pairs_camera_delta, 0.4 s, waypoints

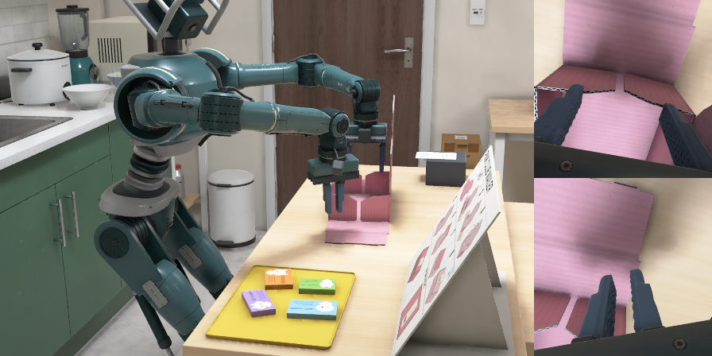R 157 69 1757, 5 93 37, -96 14 -23, 16. L 268 -29 2028, 3 96 26, 98 3 -20, 75. Base. Camera 609, -2 -96 -27

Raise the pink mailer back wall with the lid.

R: position x=+16 y=+16 z=-44 rotation rx=-3.9 ry=-26.1 rz=-9.1 grip=-16 | L: position x=-1 y=+14 z=+5 rotation rx=+0.3 ry=-0.2 rz=+1.2 grip=+1 | base forward=+0 left=+0 turn_left=+0.0
